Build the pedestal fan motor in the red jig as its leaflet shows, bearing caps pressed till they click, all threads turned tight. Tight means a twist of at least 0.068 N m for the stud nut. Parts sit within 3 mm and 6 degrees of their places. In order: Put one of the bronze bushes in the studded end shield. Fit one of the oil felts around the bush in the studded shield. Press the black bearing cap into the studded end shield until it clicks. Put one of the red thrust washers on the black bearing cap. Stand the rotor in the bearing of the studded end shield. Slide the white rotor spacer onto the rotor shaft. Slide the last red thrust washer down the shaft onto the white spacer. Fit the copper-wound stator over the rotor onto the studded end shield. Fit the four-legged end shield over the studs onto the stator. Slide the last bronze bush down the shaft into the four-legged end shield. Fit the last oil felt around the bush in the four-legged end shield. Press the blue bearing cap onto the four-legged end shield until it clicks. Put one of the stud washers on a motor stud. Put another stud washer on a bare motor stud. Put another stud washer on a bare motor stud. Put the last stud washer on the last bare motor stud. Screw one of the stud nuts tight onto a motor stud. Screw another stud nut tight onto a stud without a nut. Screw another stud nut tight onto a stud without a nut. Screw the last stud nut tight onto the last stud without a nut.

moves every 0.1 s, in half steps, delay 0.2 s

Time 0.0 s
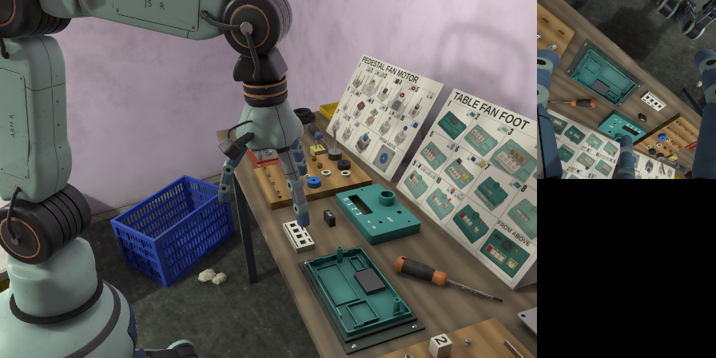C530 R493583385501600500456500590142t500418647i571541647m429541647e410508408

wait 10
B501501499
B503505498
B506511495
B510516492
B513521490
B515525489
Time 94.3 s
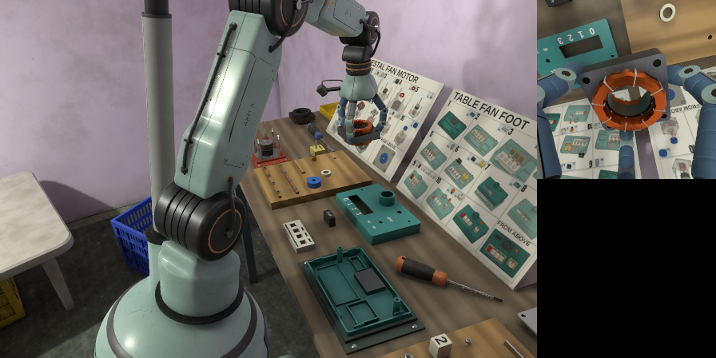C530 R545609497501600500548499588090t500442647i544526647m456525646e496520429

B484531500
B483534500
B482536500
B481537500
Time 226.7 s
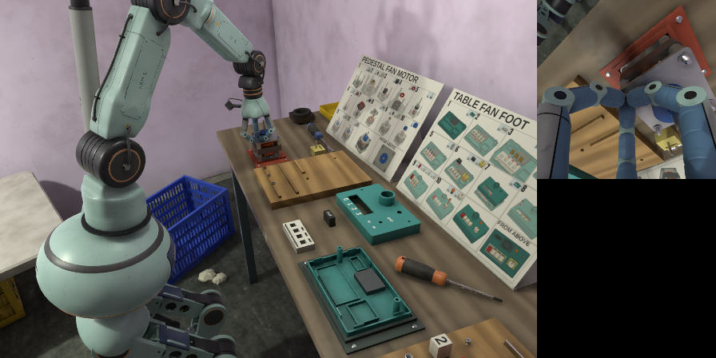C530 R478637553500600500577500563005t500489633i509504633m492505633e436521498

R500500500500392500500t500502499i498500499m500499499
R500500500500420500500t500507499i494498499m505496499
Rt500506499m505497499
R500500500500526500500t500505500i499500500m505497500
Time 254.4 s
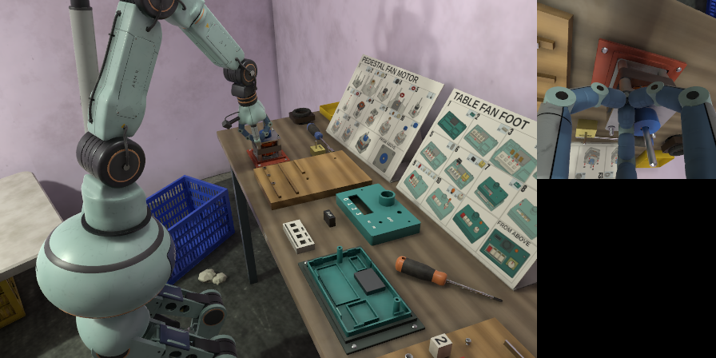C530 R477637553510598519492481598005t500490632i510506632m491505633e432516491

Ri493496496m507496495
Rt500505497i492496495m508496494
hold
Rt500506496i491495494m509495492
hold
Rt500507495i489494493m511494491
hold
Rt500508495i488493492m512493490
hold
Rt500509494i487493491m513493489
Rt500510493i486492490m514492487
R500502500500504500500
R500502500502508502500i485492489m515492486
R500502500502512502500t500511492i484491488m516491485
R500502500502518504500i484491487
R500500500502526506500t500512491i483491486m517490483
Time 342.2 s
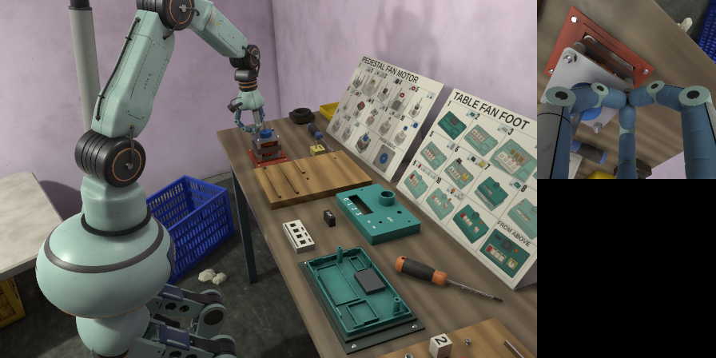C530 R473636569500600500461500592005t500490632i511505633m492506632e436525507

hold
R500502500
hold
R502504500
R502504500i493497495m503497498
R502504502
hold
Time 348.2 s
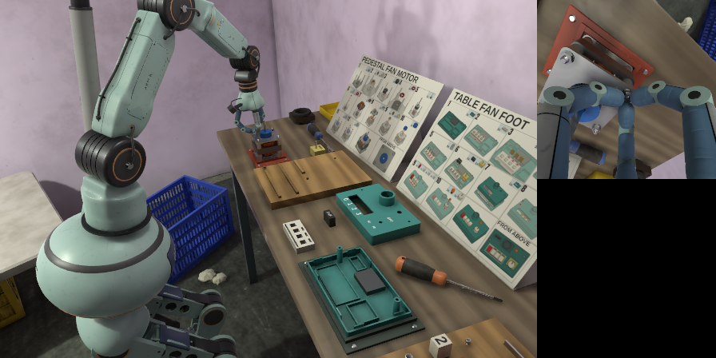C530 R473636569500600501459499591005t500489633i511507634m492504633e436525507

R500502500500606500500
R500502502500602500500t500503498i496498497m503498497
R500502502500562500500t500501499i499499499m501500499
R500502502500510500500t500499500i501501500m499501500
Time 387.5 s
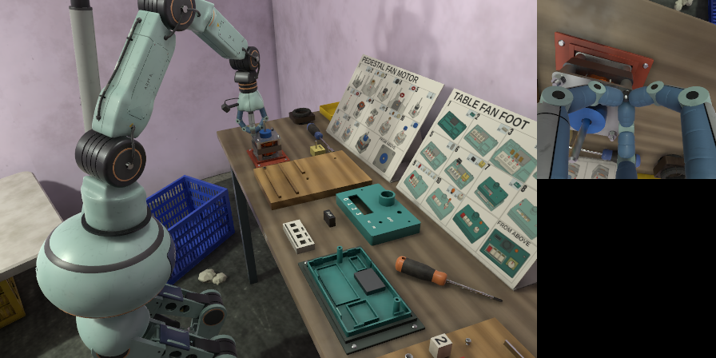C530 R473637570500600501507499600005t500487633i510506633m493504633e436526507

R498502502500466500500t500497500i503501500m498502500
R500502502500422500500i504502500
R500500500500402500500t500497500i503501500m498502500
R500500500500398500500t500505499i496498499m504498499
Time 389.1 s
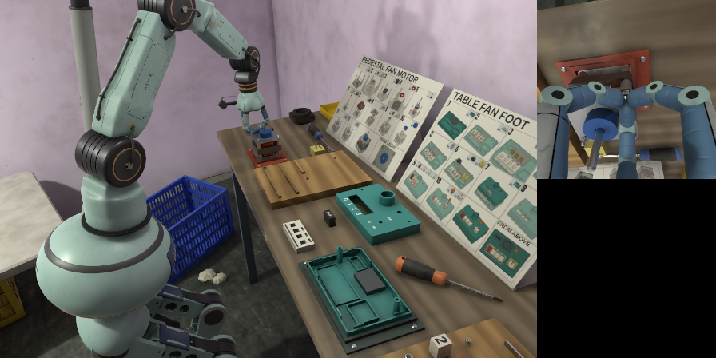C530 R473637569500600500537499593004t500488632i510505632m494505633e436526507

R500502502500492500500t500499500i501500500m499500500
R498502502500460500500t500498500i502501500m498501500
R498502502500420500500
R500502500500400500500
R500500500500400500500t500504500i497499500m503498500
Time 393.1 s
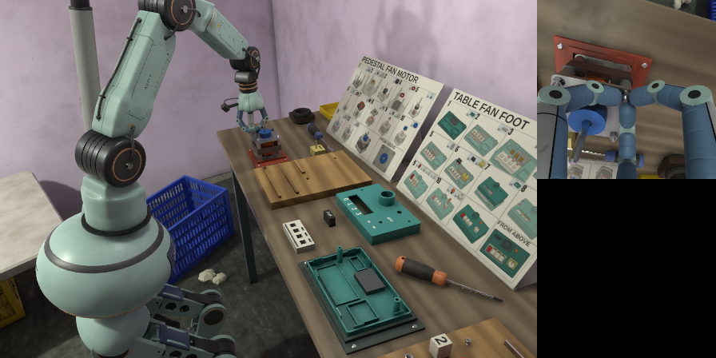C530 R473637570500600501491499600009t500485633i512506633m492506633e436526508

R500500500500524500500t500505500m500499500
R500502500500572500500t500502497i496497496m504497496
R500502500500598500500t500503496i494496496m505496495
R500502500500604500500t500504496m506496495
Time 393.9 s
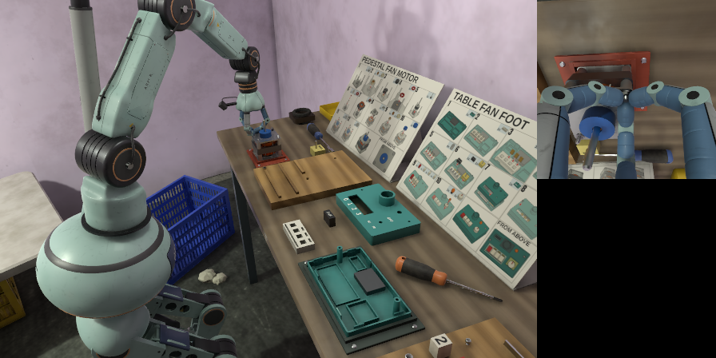C530 R473637570501600500533499594005t500487633i510506633m493503633e436526508

R500502500500404502500i502501500
R500502500500398502500t500502499i498499499m501499499
R500500500500426500500t500507499i496497500m505497500
Ri496497500
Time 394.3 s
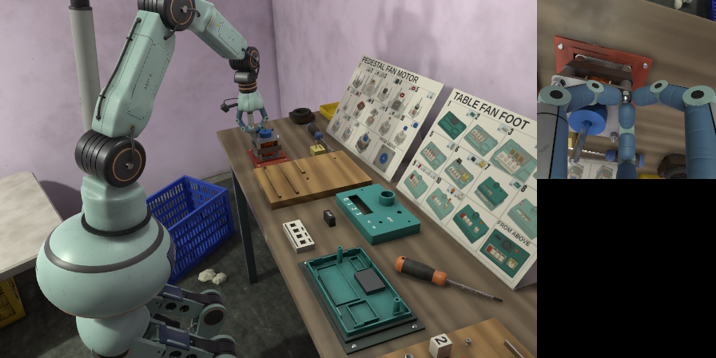C530 R473637570500600500481500598012t500485634i513508633m491506633e436526508

R500500500500524500500t500500499i496497500m504497500
R500502500500572500500t500503497i497498497m503498496
R500502500500598500500t500504496i495497495m505497494
R500502500500604500500m504497495
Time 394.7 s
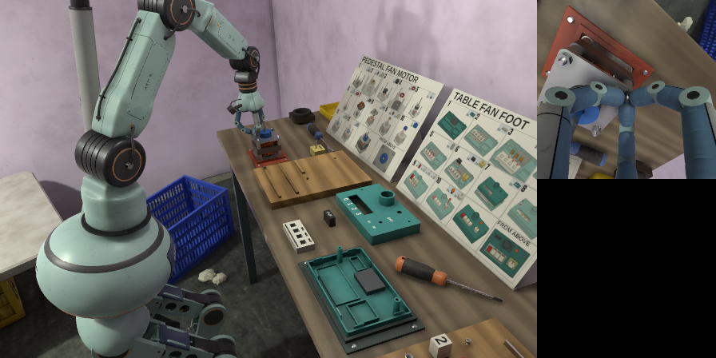C530 R473637570500600501467499595006t500488634i511506634m493504634e436526507

R500502500500576500500t500505497i495498496
R500502502500534500500i494498496m505496496
Rt500506497
Ri493497495m506495495
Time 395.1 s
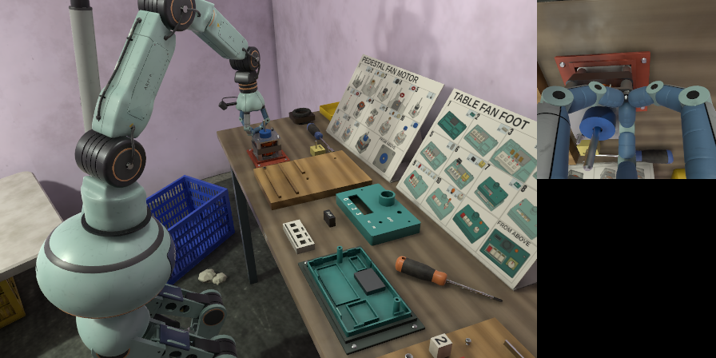C530 R473637569500600501536499593005t500488632i510505632m494504632e436526507

R500500500500500500500
Rt500507496i491496494m507494494
Rt500508495i491496493m508493493
Ri490495492m509493492
hold
R500500502500498500500t500505497i494497496m505496496
R500502504500496500500t500501500i499500500m501500500
R498502504500476500500t500498500i502501500m498501500
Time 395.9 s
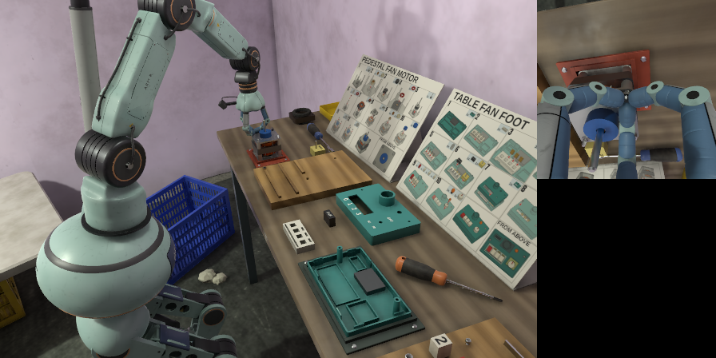C530 R473637569500600500537500593004t500489633i510506632m494505632e436526507

R498502504500436500500t500497500
R500502502500406500500t500498500
R500500500500396500500m499501500
R500500500500418500500t500501500i496498500m504497500
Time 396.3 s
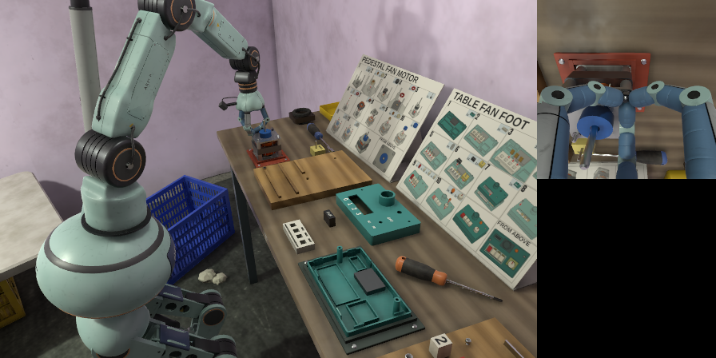C530 R473637570500600500515500599007t500487633i511506632m493505632e436526508

R500500500500462500500m504497500
R500500500500512500500i496498500m504497500
R500500500500562500500t500502499i498499498m501499498
R500502498500594500500t500504498i496498496m504498496
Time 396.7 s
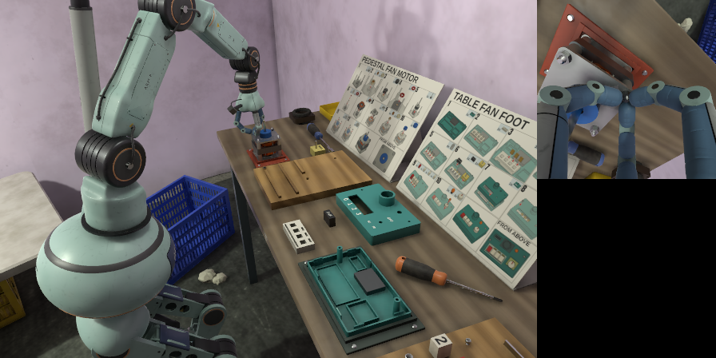C530 R473637570500600501461500592006t500486633i510506633m494504633e436526508

R500502498500602500500t500504497i495498495m504497495
R500500500500582500500t500502499i497499498m503498498
R500500500500538500500t500499500i500500501m501499500
R500500502500486500500t500498500i502501501m499501501
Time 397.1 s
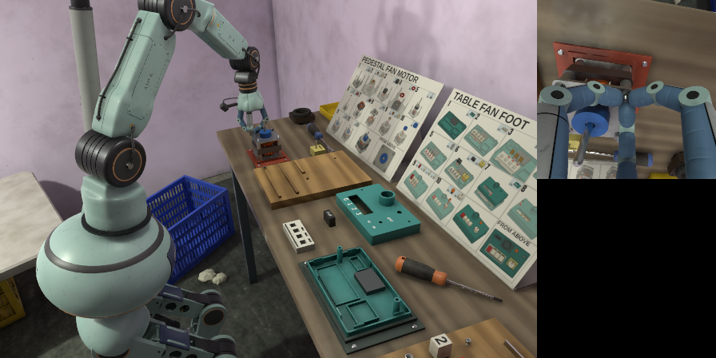C530 R473637570500600500519499598006t500487633i510506633m493505633e436526508

R500500502500438500500t500497500m498501500
R498502500500408500500t500499500i502501500
R500500498500398500500t500501500m495502500
R500500500500418500500t500506500i495497499m504497499
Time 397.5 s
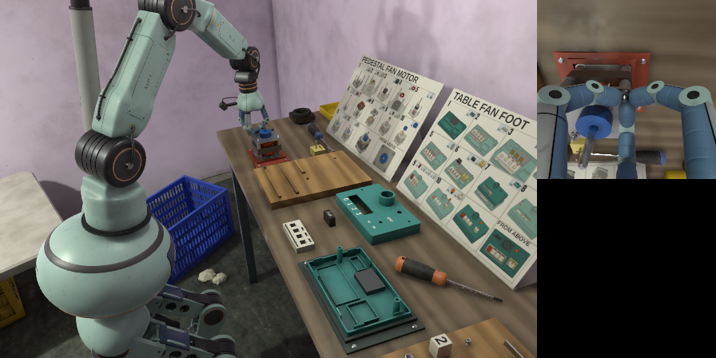C530 R473637570500600500514500599008t500485633i511506633m493505633e436526508

R500500500500462500500
R500500500500514500500t500505500i497499500m505497500
R500500500500562500500t500502498i497498497m501499498
R500502500500592500500t500504497i494497495m504497496
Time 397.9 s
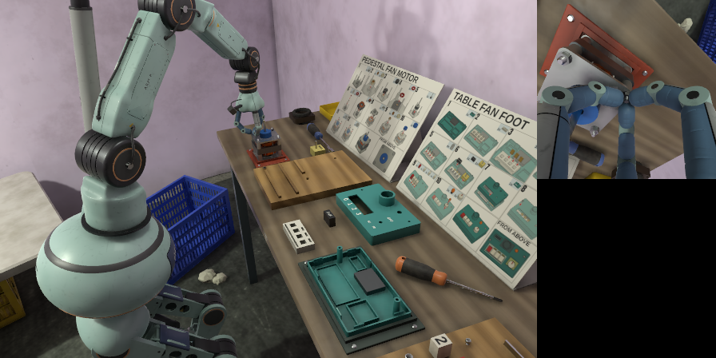C530 R473637570500600501462500592005t500488634i510506634m493504633e436526507

R500502502500604500500
R500502502500584500500t500504497
R500502502500544500500i494497496m505497496
Rt500505496i493497495m506497495
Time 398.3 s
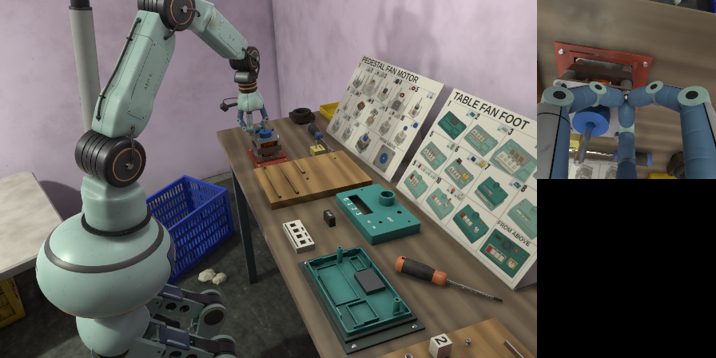C530 R473637570500600500518500598004t500488633i510505633m493504633e436526507

hold
Rt500507495i491497494m507496494
R500500500
Rt500508495i490496493m508495493
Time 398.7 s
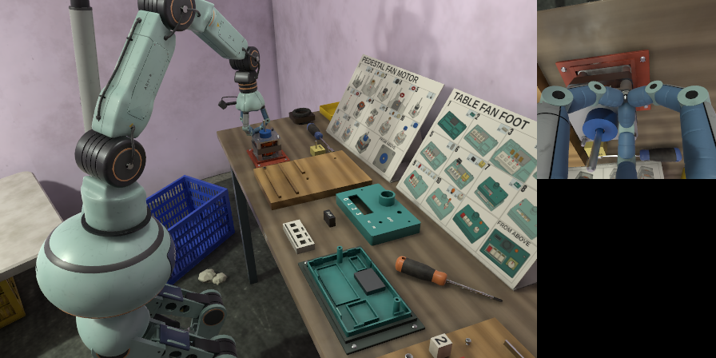C530 R473637570500600500537500593005t500488633i510504633m493504633e436526508

hold
Rt500509494i489495492m510494492
Rt500506496i492496495m507496495
R500500502500498500500t500501499i498499499m502499499
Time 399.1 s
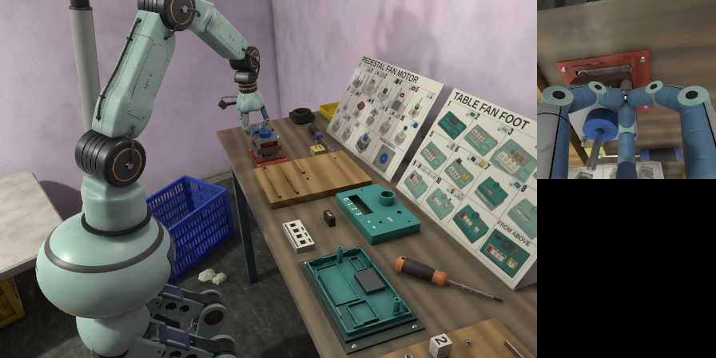C530 R473637569500600500537500593005t500488633i510505633m493504633e436526507

R500502502498494498500t500498500i501501500m499501500
R498502502492492488500t500497500i503502500m497502500
R498502502488492478500t500497500
R498500502486490476500t500499500m496502500
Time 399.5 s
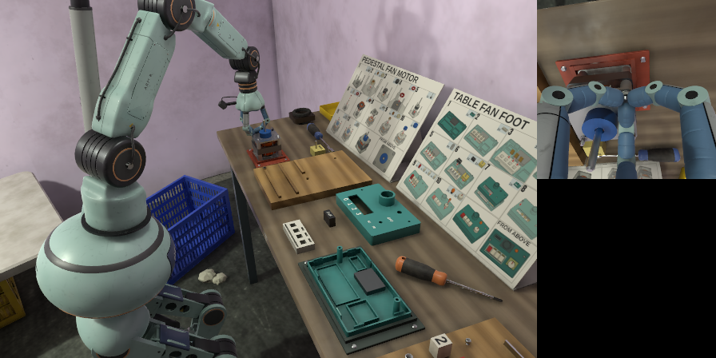C530 R473637570501600500535500594005t500488633i510505633m493504633e436526508

R498500502484482480500
R498500502486458490500t500501500m498501500
R500500500486436502500
R500500498486428508500
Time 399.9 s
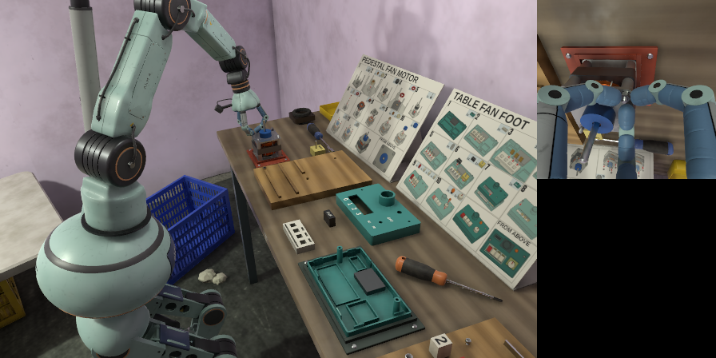C530 R473637570517598491526505596011t500485633i513506633m489506632e433526511

R500500500486426508500i499500500
R500500502486424508500
R500500500486436506500
R500500500492464504500
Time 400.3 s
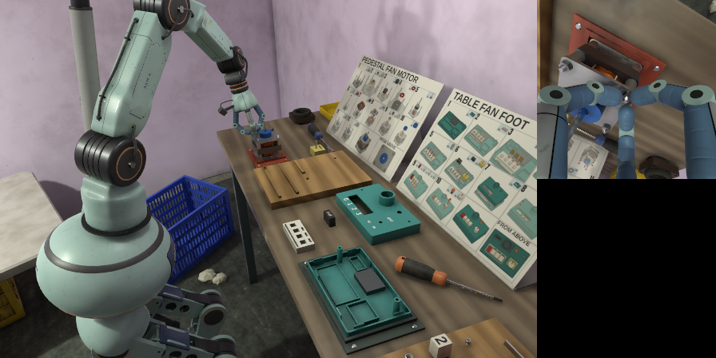C530 R473637570519598490474515595012t500486633i513507633m488507633e432526511

hold
hold
Rt500505500i495498500m504497500
hold
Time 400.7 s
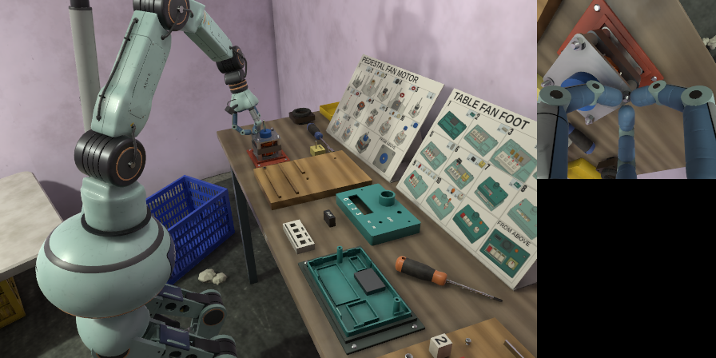C530 R473637570519598490446519582011t500486633i512507633m488507633e432526511

Rt500505500i499500500m504497500
Rt500500499i500500499m505498500
Rt500502498i498498498m503499499
Rt500508494i489493492m508496493
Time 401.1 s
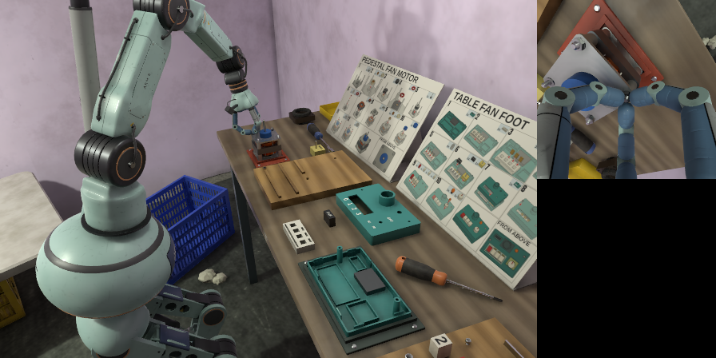C530 R473637570519598490446519582006t500489634i510507634m492504633e432526511

Rt500514491i482489486m514492486
Rt500517487i478487480m518490481
Rt500516488i479488482m518490482
Rt500517487i479487480m519490480
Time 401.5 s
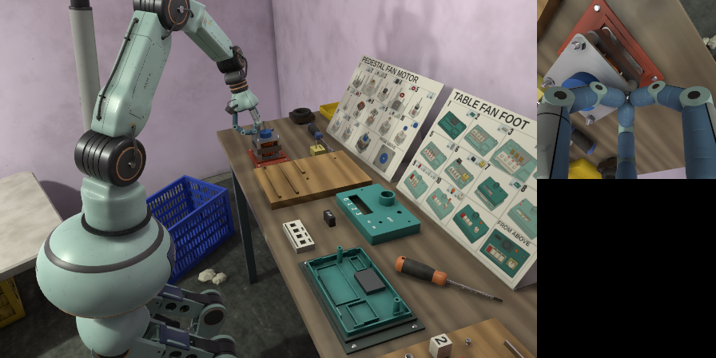C530 R473637570519598490446519582005t500489633i511507633m493503633e432526511

hold
hold
Rt500516487
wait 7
R500502500500504498500
R500502500502508498500i480486481m520491480
R500502500504514498500
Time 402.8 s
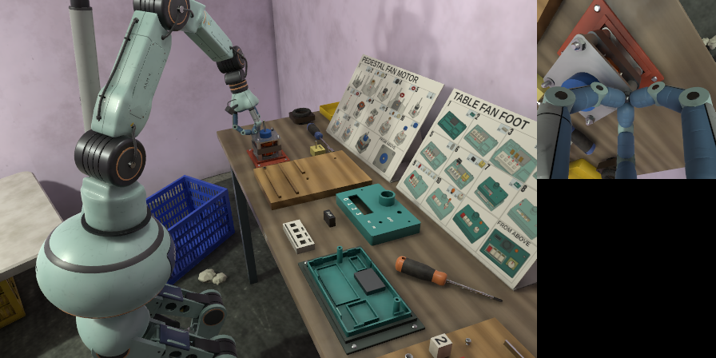C530 R473637570519598490446519582004t500490633i510507633m493503633e432526511

R500502500504520498500
R500502502504526498500
R500502502506532496500
R500502500508538496500
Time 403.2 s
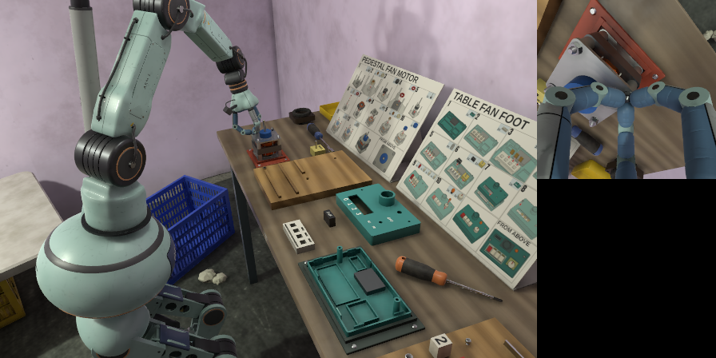C530 R473637570520598490455518587004t500490633i510507633m493503633e432526511

R500502502508540496500
R500502502510544494500
R500502502510546494500
R500502502510546494500
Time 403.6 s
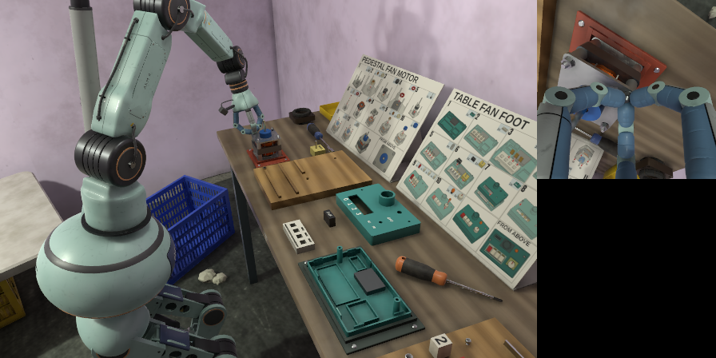C530 R473637570519598489484514598005t500489633i510507633m493503633e432526511

R498502502508544494500
R498502502506534496500
R498502504504524498500
R498502504504518498500
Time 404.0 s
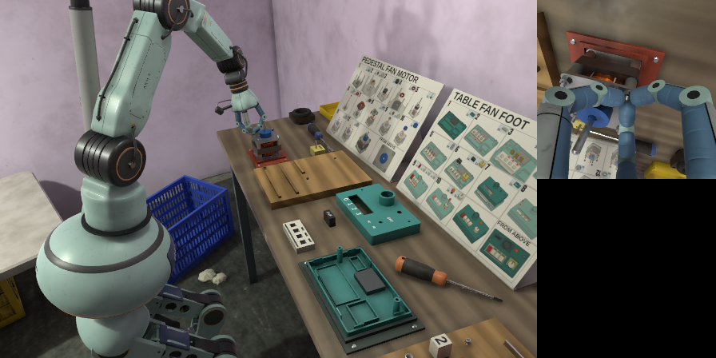C530 R473637569520598490513508599005t500489634i512506633m494504633e432526511

R498502504504516498500
R498502504504516498500
R498502504504518498500i477489481m519488479
R498502504506528496500
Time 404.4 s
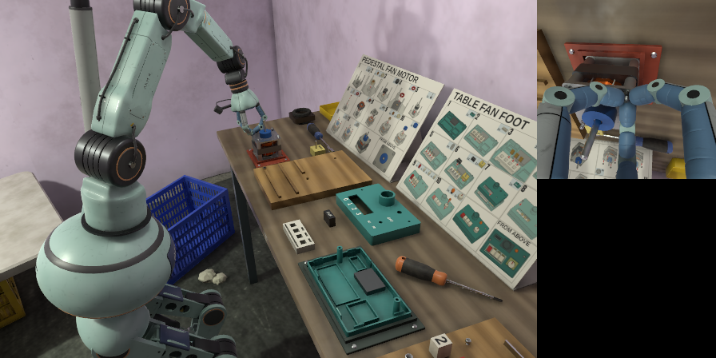C530 R473637569519598490528505596006t500489634i512505633m494505633e432526511

R498502504508538494500
R498502504506528496500
hold
Ri476492481m518486478
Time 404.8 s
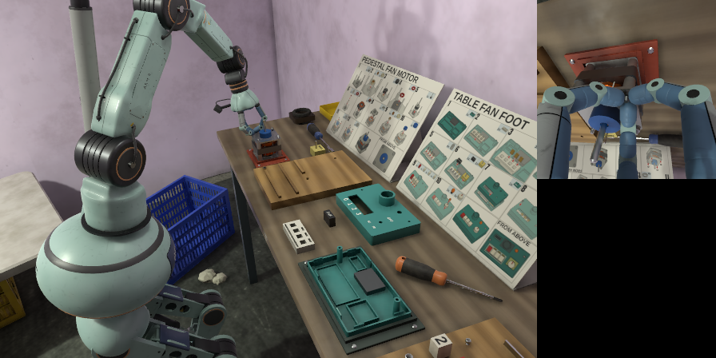C530 R473637569519598490549500587006t500489634i512504633m494506633e432526511

hold
R500500502
hold
Ri475493481m517485478
hold
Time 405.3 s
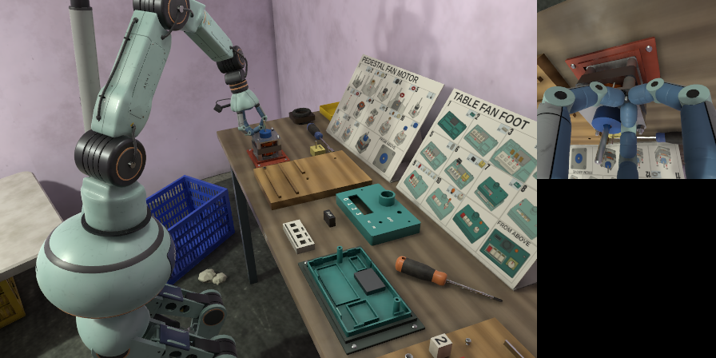C530 R473637569519598490550499586006t500489634i512504634m494506633e432526511

R500500500
hold
Ri475494481m517484478
hold
Ri476493482m517485479
R500502502500498500500t500508494i488496493m509492491
R500502504498496500500t500499500i500499500m500500501
R500502504494472504500t500498500i502501500m498501500
R498504504488436508500t500496500i504502500m496503500
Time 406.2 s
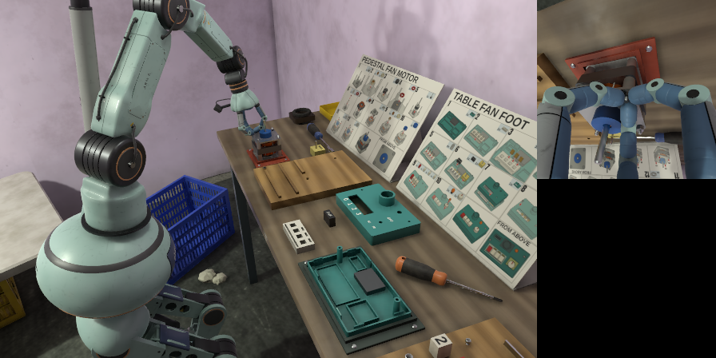C530 R473637569519598490549499587006t500489634i512504634m494506633e432526511

R500502502484414510500
R500502500482406510500i501501500
R500500500482406510500m497501500
R500500500482408510500t500501500i498501500
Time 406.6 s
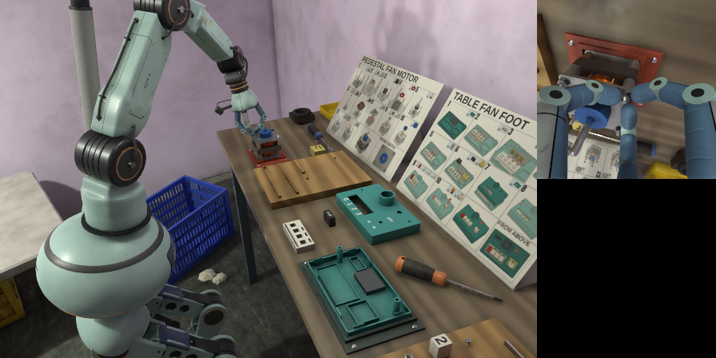C530 R473637570519598490501510599013t500485634i515506633m491508633e432526511

R500500500486432506500m498500500
R500500500494470502500t500501499m499499500
hold
Rt500503498i498500499m501498499
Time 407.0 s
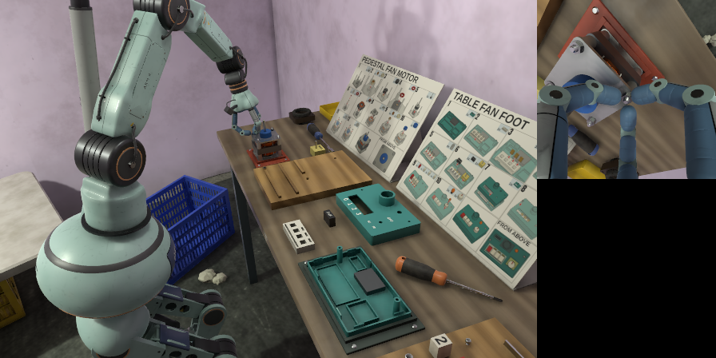C530 R473637570520598490447519583014t500485634i514507633m489509633e432526511

Rt500505499i494498499m504496499
Rt500505500
Rt500504501i498499500m504497500
Rt500499500i500500499m504498500
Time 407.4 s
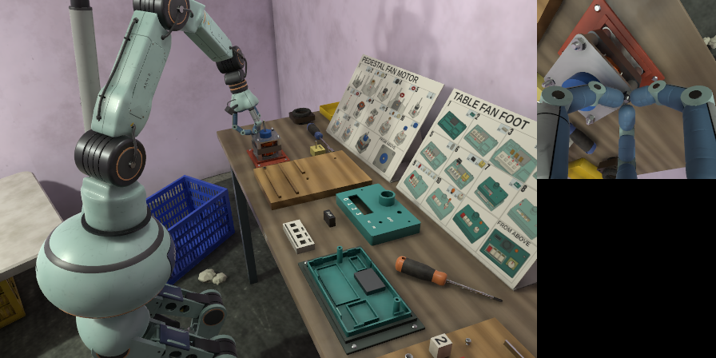C530 R473637570520598490447519582007t500488633i511506633m491505632e432526511

Rm504498500
Rt500505497i494496496m504498497
Rt500511494i487493491m510494491
Rt500516489i480489484m516491484
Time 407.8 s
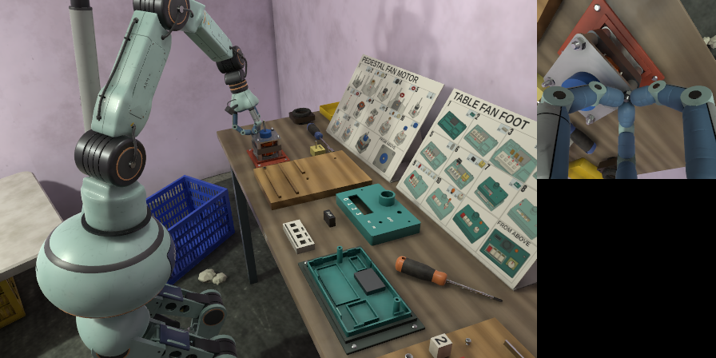C530 R473637570520598490447519582006t500488633i512507633m493504633e432526511

Rt500518486i478487480m519489480
hold
Rt500517486
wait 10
R500502500500502500500
R500502500502508500500
R500502500504514498500
R500502500504518498500
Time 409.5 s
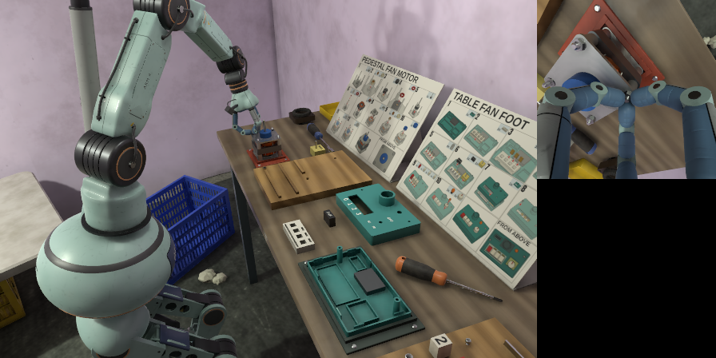C530 R473637570519598490447519583005t500489634i511507633m493504633e432526511

R500502500504524498500
R500502500506532496500
R498502500508536496500
R498502500508540496500i477489481m517488482
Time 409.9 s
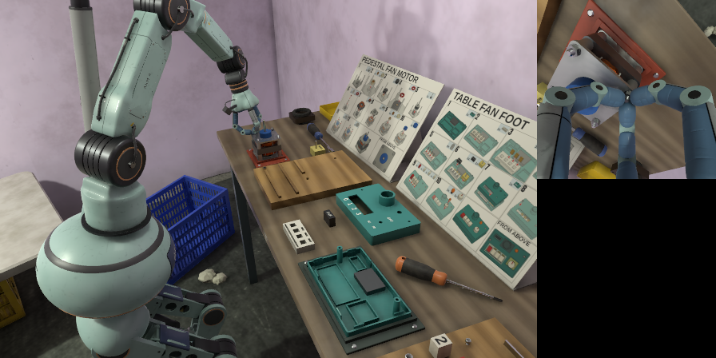C530 R473637570519598490460517590005t500489634i512506633m494505633e432526511

R498502500508544494500
R498502502508544494500
R498502502510546494500
R498502502510546494500t500517486i476491481
